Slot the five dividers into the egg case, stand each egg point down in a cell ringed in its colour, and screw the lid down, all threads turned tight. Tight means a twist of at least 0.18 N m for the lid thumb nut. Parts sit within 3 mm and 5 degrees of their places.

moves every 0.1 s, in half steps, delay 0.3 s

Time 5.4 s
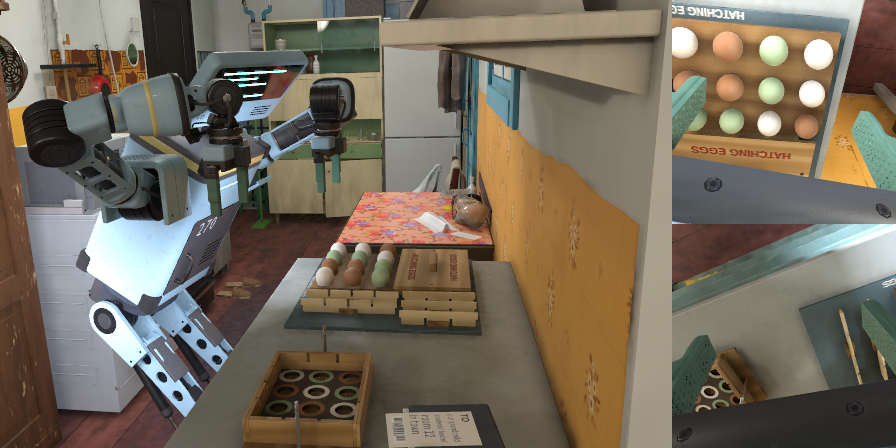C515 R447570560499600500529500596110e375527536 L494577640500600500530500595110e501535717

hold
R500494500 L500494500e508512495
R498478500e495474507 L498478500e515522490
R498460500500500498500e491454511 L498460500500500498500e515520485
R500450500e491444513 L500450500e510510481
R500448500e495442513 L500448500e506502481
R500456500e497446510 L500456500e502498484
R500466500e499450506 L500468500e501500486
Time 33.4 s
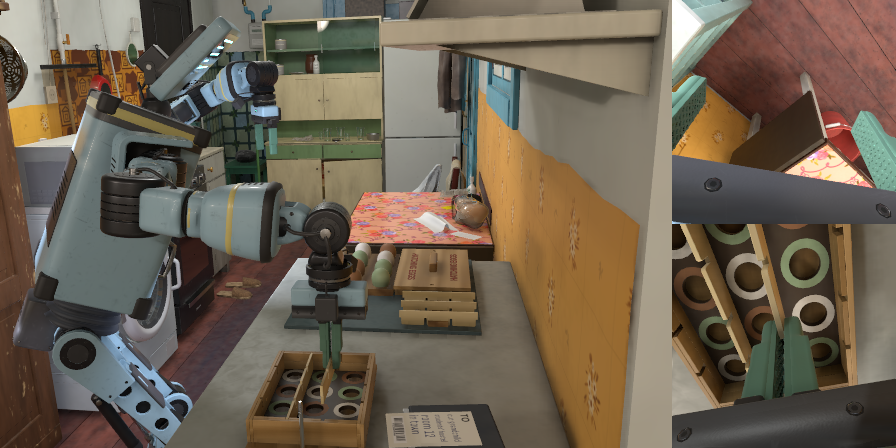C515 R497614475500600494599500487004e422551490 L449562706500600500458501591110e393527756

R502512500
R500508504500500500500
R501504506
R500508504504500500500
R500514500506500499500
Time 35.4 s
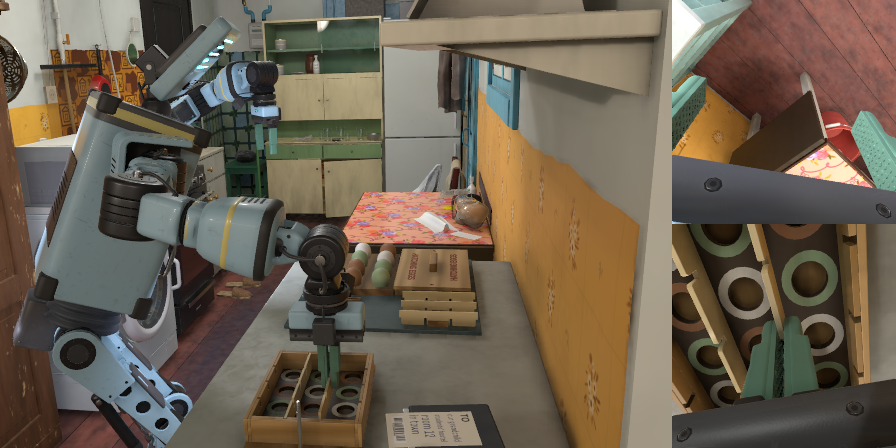C515 R496622475501600501599499487004e422551490 L449562706500600500458500591110e393527756

R502514500
hold
hold
hold
R500502500500500500520
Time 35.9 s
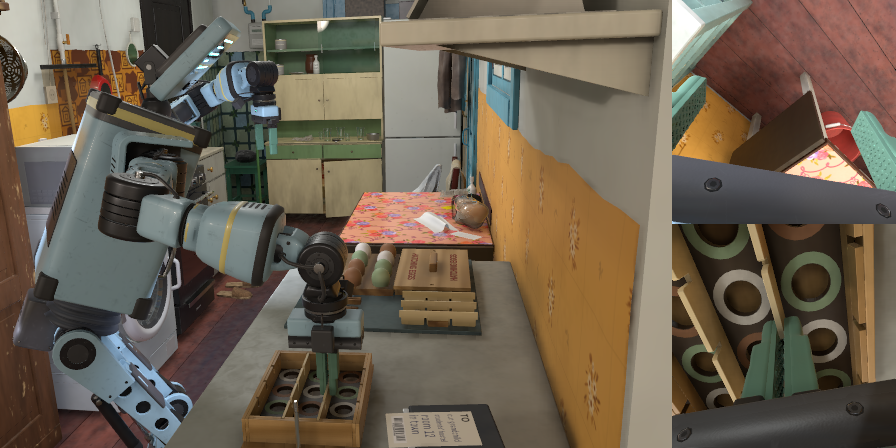C515 R496626475501600500599499487004e423552490 L449562706500600500458500591110e393527756

hold
hold
hold
R500494500
R502480500
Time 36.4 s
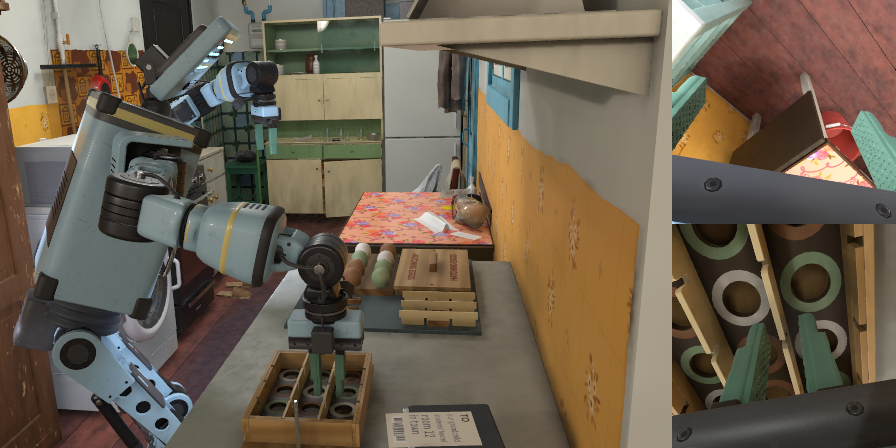C515 R496626475501600500599499487024e423552490 L449562706500600500458500591110e393527756

R500460500e494500499
R500438502e490498499
R507430511500492500500e498494500
R521434530500482502500e512494503
R535454547500472502500e524502504
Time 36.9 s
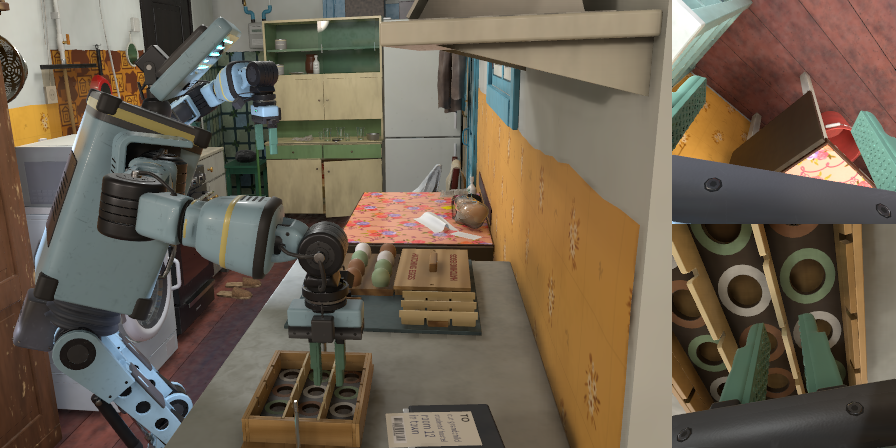C515 R496620475501600500599499487024e422551490 L449562706500600500458500591110e393527756

R540480556500466500500
R542498560500464500500
R542502560500464500500
R544500560500464500500
R542500560500464500500
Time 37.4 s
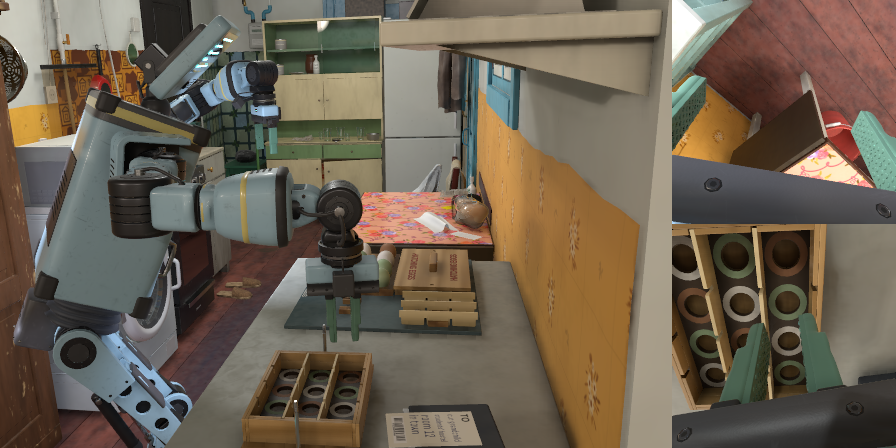C515 R503607485501600500600499509024e426551490 L450562706501600500458501591110e392526755

R542502560500464500500
R542500560500464500500
R542500560500464500500
R542500560500464500500
R542500560500466500500
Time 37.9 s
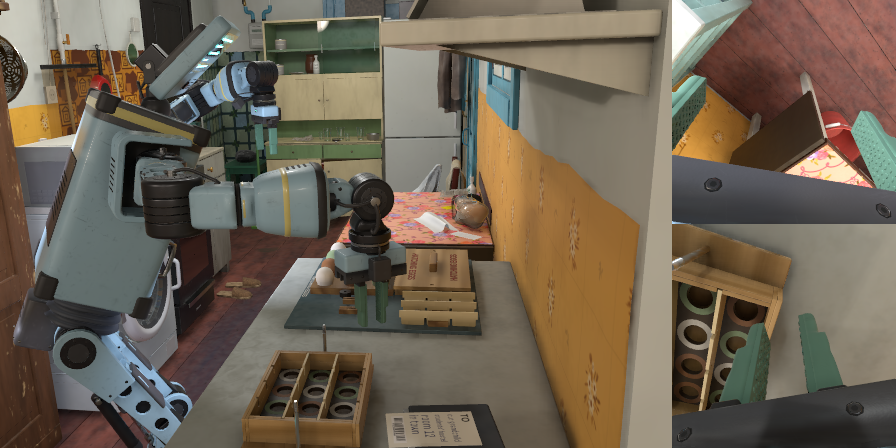C515 R515607502501600500590499543024e437552493 L449562706500600500458500591110e392527756

R542500560500464500500
R542502560500464500500
R542500560500464500500
R542500560500464500500
R542500558500464500500
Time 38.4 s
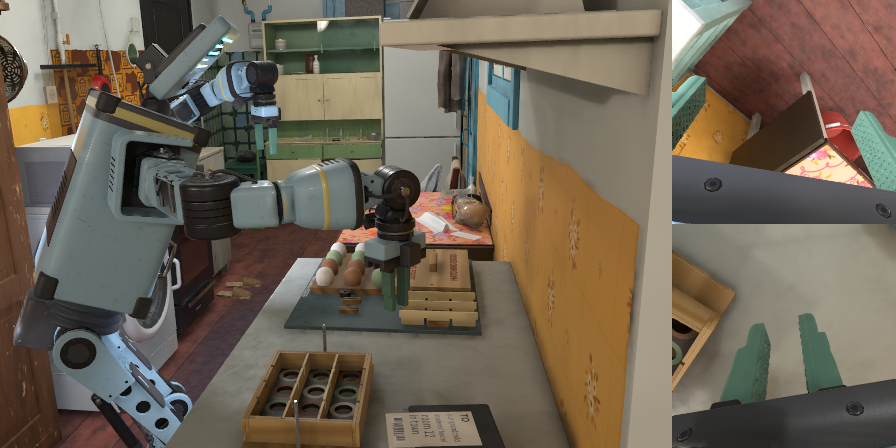C515 R527607518500600500571500571024e451555499 L449562706501600500458500591110e392526756

R542500560500464500500
R542500560500464500500
R542502560500464500500
R542502560500464500500
R537520551500470500500
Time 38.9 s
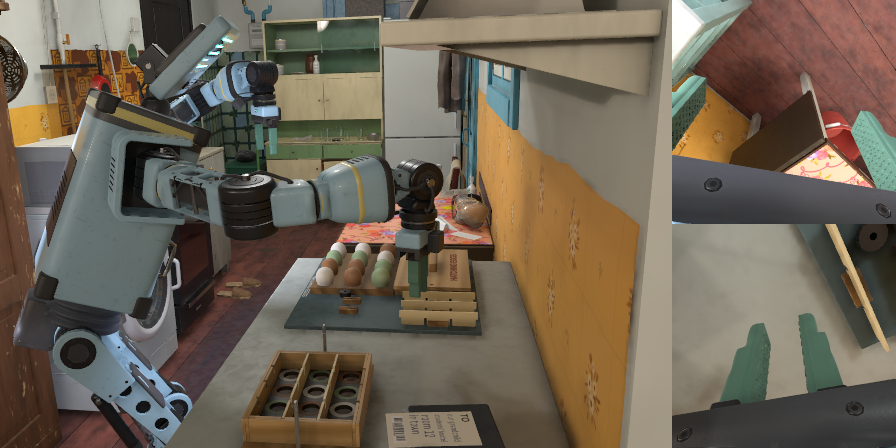C515 R539607534500600500543500590024e465558509 L449562706501600500458500591110e392526756

R526550538500478500500
R514562521500488500500e512516517
R505550508e505508506
R500526500
R500510500
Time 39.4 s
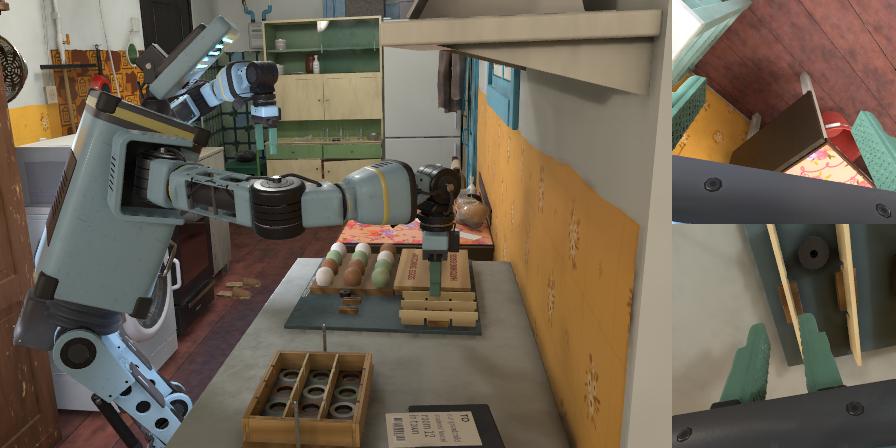C515 R548614547500600500517500599024e476561521 L449562706501600500458500591110e392526756

hold
R500500500
hold
R500502500
R504510502
R504520502
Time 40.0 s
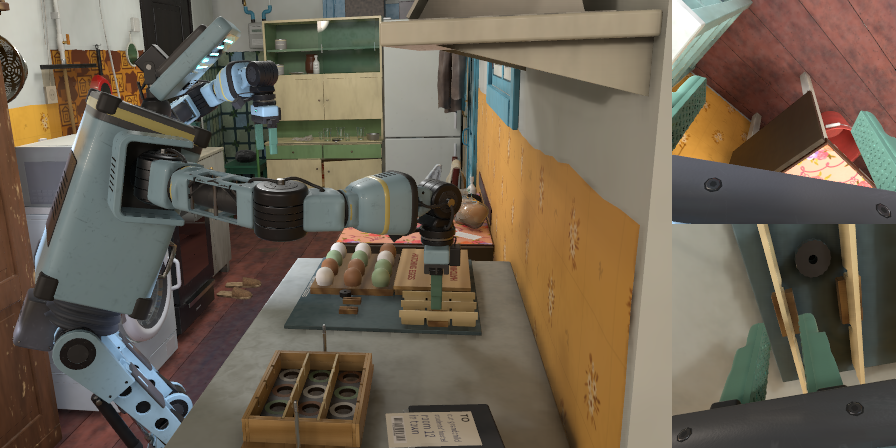C515 R549620548500600500516500599024e476562522 L449562706500600500458500591110e393527756

R504528502500500498500
R502528500
R500522500
R500514500
hold
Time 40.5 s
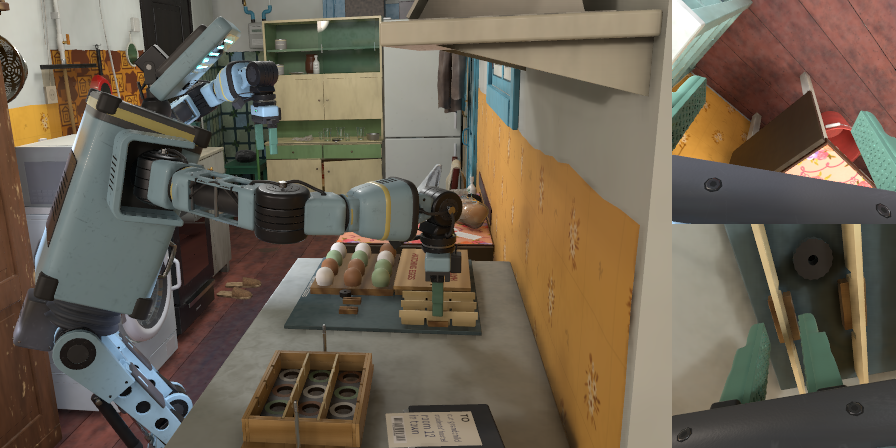C515 R549624548501600500516500599024e477564523 L449562706500600500458500591110e393527756

hold
R500500500500500500477
hold
hold
hold
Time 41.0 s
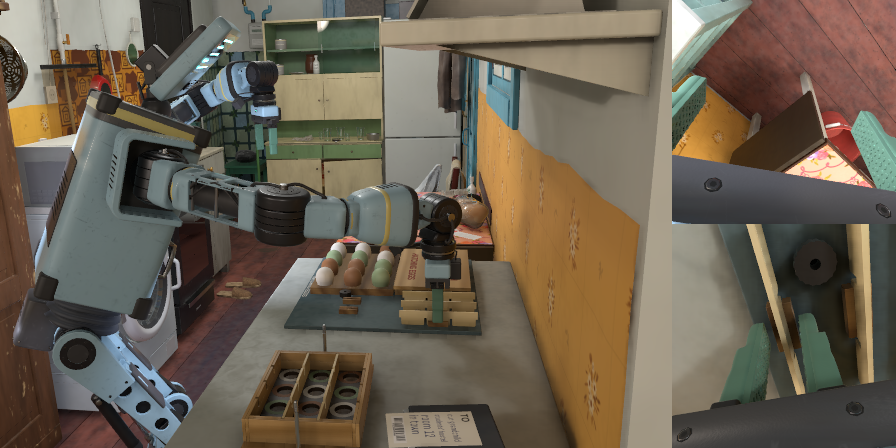C515 R549627548501600500516500599024e477565523 L449562706500600500458500591110e393527756

R500498500
R500486500
R500470500
R500454500
R498440498
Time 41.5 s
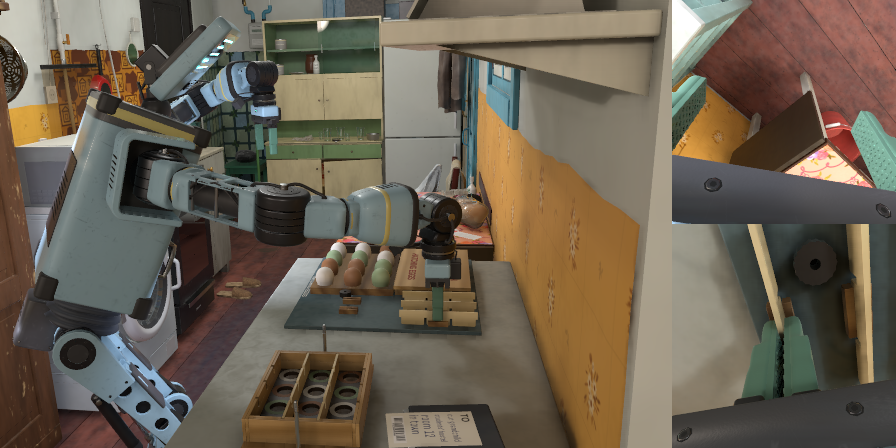C515 R549626548501600500516500599003e477565523 L449562706500600500458500591110e393527756

R491426489
R484420475
R465442449
R449470425500500500500
R439490411500500498500
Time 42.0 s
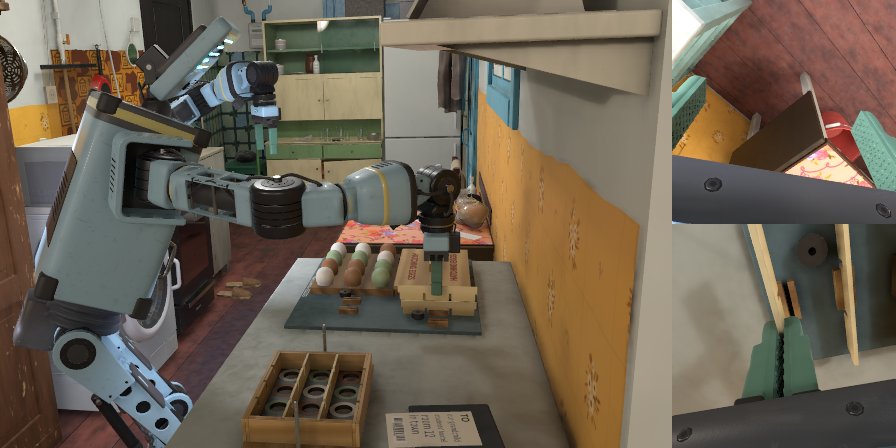C515 R548611546501600500516500599003e476561521 L449562706500600500458500591110e393527756

R439498411500498498500
R439500411
R439498411500498498500
R439500411
R437500412e424488459
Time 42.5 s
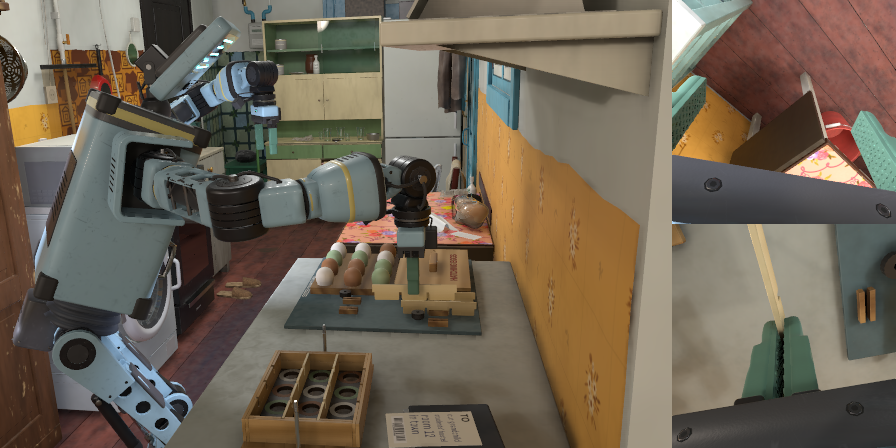C515 R533605525503600500516500599003e461557506 L449562706500600500458501591110e393527756

R437500412500500500500e426492467
R439500411500498498500e425494471
R439500411
R437498412500500498500
R437500412
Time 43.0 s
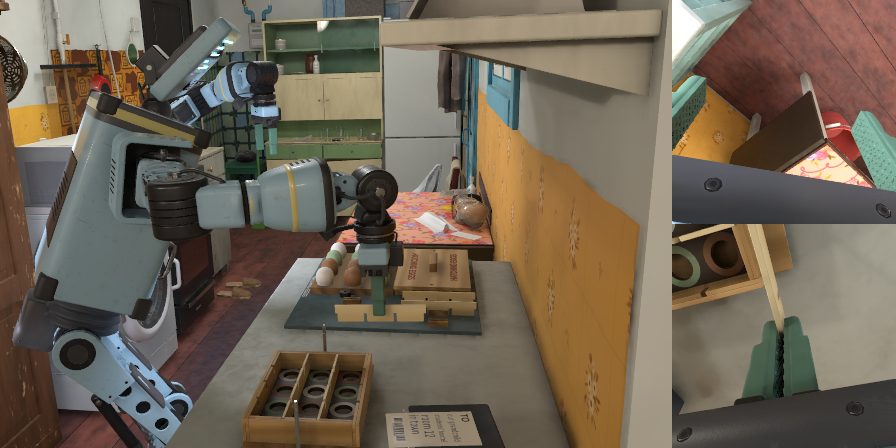C515 R516605502504600500515500599003e440553494 L449562706500600500458501591110e393527756

R439500411500500498500
R439500411498498498500e445502491
R439502413
R449520425
R458540442
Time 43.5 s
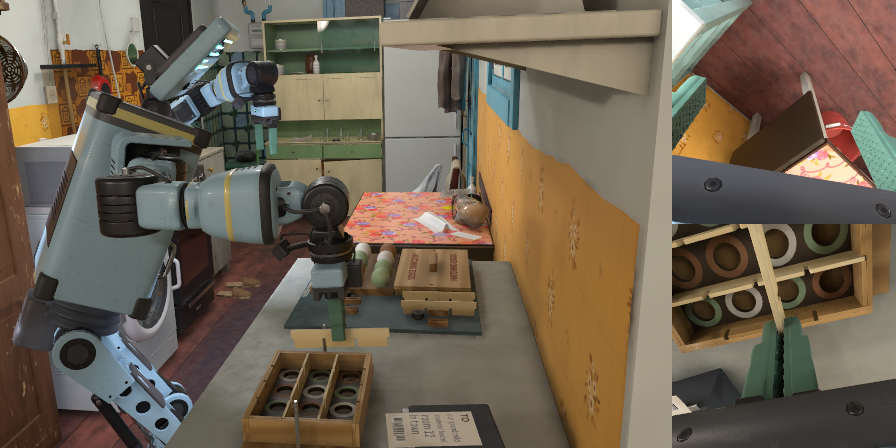C515 R499605478506600500514500599003e421550490 L449562706501600500458501591110e393527756

R477542468
R493532489500500498500
R500518500
hold
hold
